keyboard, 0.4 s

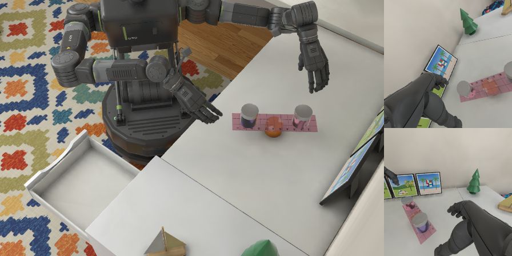R 51 1215 969, 58 78 24, 45 -6 -89, 88, tips 15 -5 125, 21 99 126, 4 98 126, -13 99 122, -27 96 107. L 379 1179 1051, 9 100 3, -27 0 96, 88, tips 15 5 125, 21 -98 126, 4 -99 126, -13 -99 122, -28 -99 105. Camera 2121, -1 81 58, 100 1 0

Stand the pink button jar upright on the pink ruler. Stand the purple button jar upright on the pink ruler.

esc
